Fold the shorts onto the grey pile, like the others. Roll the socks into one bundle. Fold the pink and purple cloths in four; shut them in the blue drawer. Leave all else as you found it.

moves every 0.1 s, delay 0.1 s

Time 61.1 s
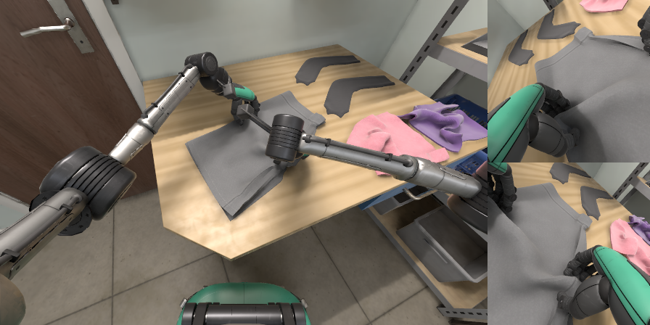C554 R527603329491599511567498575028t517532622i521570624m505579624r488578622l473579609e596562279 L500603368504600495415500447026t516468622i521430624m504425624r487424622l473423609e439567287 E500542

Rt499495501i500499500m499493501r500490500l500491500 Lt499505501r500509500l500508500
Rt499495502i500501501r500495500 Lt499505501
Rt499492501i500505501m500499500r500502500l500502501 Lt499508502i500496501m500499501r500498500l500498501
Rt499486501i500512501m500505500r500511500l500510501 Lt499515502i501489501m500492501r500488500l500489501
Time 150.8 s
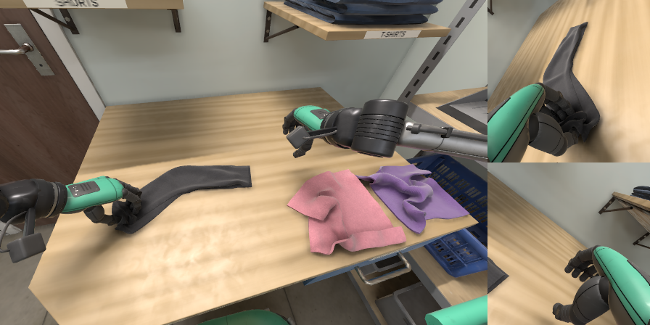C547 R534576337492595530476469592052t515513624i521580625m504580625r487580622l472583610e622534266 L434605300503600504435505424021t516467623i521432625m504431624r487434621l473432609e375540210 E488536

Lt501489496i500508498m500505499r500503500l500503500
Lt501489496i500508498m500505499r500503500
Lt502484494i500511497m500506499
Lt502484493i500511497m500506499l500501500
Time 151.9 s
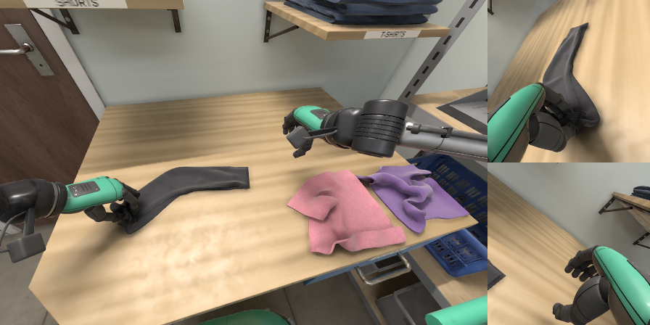C547 R534576337492595530476469592052t515513624i521580625m504580625r487580622l472583610e622534266 L434605300503600504435505424002t517456620i521440625m504438624r487441622l472440609e375540210 E488536

Lt502480490i499516494r500502500
Lt502479490i499516494m500509497r500502500l500502500
hold
Li499517494r500502500
Lt502478489l500501500
Lm501509497
Li500518493r500502499
L499503499498500501500t503477489
L500501499m500510496l500501500
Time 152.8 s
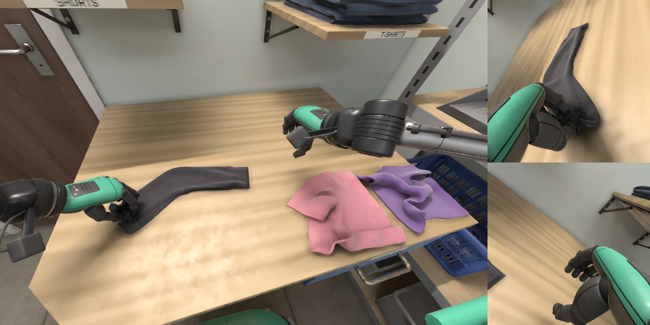C547 R534576337492595530476469592052t515513624i521580625m504580625r487580622l472583610e622534266 L434605300502600503435504424002t517457621i522440625m505439625r487444622l472443609e375540210 E488536

L501497500496500503500t502477488e500498508
L502492501495500504500
L502487503494500506500t502476488r500502500
L503487503493500506500
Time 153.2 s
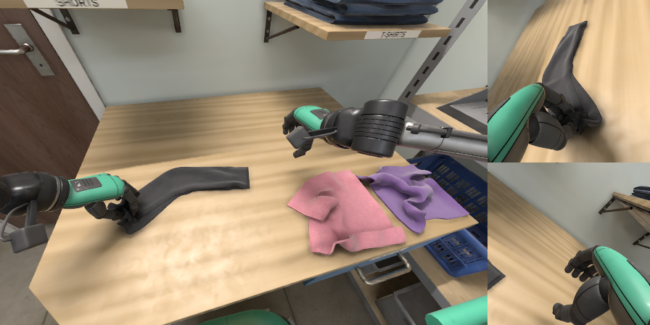C547 R534576337493595530476469592052t515513624i521580625m504580625r487580622l472583610e622534266 L435603300499600498435498424002t517457621i523440625m504440625r487445621l472444609e375539213 E488536

L504487504492500507500
L505489506491501508500m501510496l500501500
L506491507490502510500i497519492
L507493508489502510500
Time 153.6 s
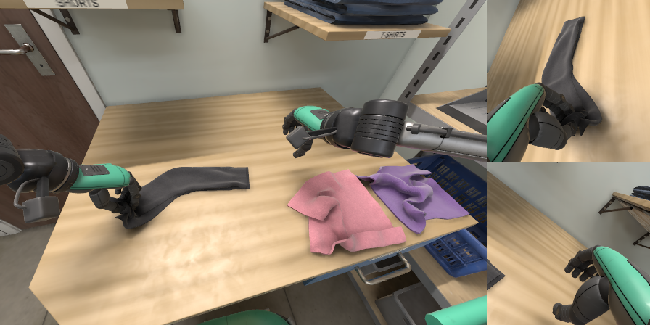C547 R534576337493595530476469592052t515513624i521580625m504580625r487580622l472583610e622534266 L436599301489598487435483426002t517457622i522440625m504440625r487446622l472444609e376540221 E488536

L508493509489501511500
L509494509489501511500i500519493e513496540
L509495509489501511500e516494540
L509497509488501510500t503475487
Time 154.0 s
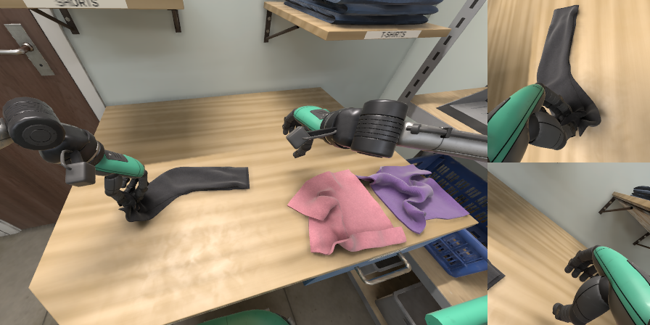C547 R534576337493595530476469592052t515513624i521580625m504580625r487580622l472583610e622534266 L438596304474592472438462431001t516457622i519440625m505441625r487446622l472445609e380540236 E488536

L509499509489501510500i501519492m500510496
L509502509489502511500r501501500
L510503510489502511500
L510504510489502511500r500501500l500501500
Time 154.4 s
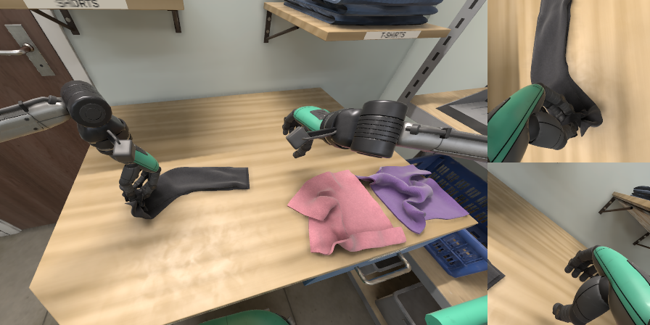C547 R534576337493595530476469592052t515513624i521580625m504580625r487580622l472583610e622534267 L441596308461582458444443440001t518457622i523441625m504441625r488447622l472445609e387539251 E488536

L510504510490502510500
L510505510490502510500
L509507509490502510500
L508509508491502510500
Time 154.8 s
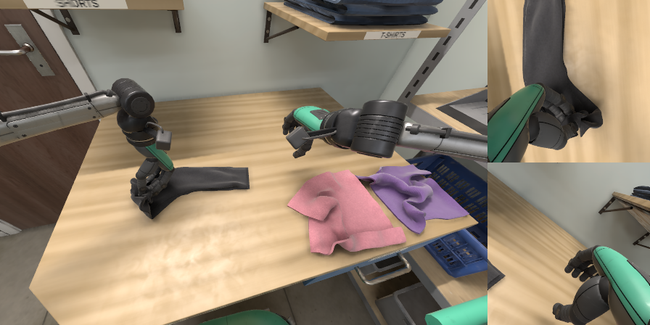C547 R534576337493595530476469592052t515513624i521580625m504580625r487580622l472583610e622534267 L445597311449568448452427451001t518458622i523442625m504442625r487447622l472446609e398539264 E488536

L507509507493502508500
L505507505495501505500
L503504503498501503500t502473486
L501502501
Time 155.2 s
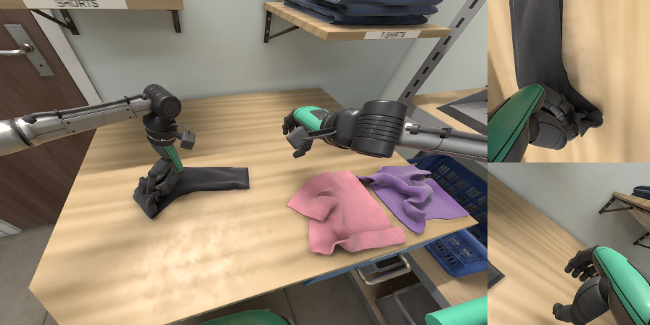C547 R534576337493595530476469592052t515513624i521580625m504580625r487580622l472583610e622534266 L447600314442558442458418460001t518458622i523442625m504442625r487447622l472446609e408540272 E488536

hold
L500500500500500500500
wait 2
L501500500499500501500
L503500502498501502500
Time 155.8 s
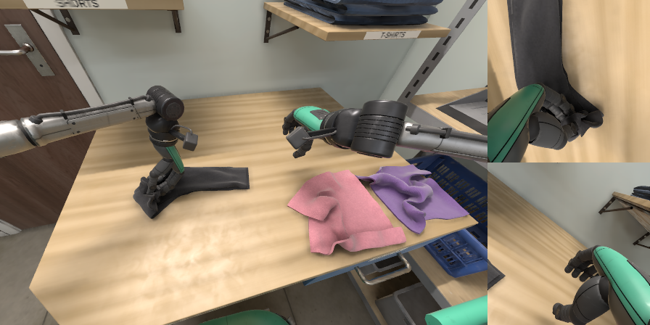C547 R534576337493595530476469592052t515513624i521580625m504580625r487580622l472583610e622534266 L447600314441557443459418460001t518458622i523442625m504442625r487447622l472446609e409540273 E488536

L505500504496502504500
L508500506495502505500
L509500507495502506500
L510501508495502506500
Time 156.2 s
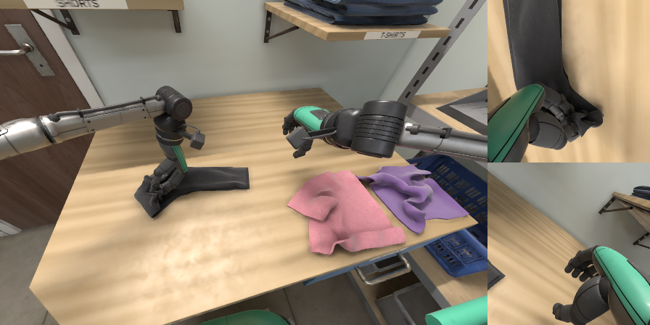C547 R534576337493595530476469592052t515513624i521580625m504580625r487580622l472583610e622534266 L449600316438552441462415464001t518458622i523442625m504442625r487447622l472446609e414541275 E488536

L509502507495502506500
L509503506496502505500
L506503505497501503500
L504503503498501502500
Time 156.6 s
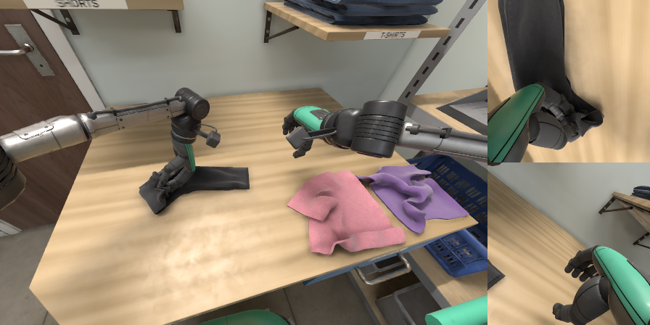C547 R534576337493595530476469592052t515513624i521580625m504580625r487580622l472583610e622534266 L452601318433543440468410471001t518458623i523442625m504442625r487447622l472446609e424542280 E488536

L502502501i496518493r500501500
hold
Li498519493
Li500520492m500508497l500501500
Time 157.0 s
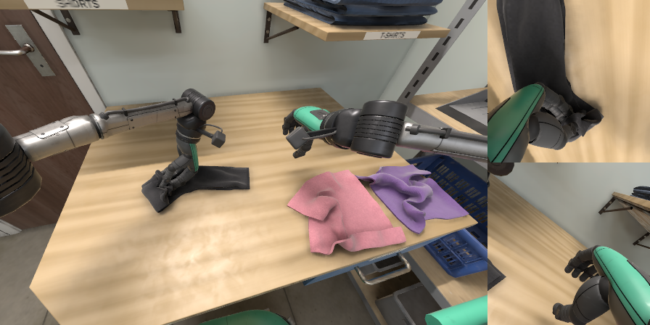C547 R534576337493595530476469592052t515513624i521580625m504580625r487580622l472583610e622534267 L453601319432541439470409473000t517458623i519441626m504444624r487448622l472446609e427542281 E488536

Li500520492
Lt502471486r500501500
Lm501508496
Lt503471485i500520492l501501500
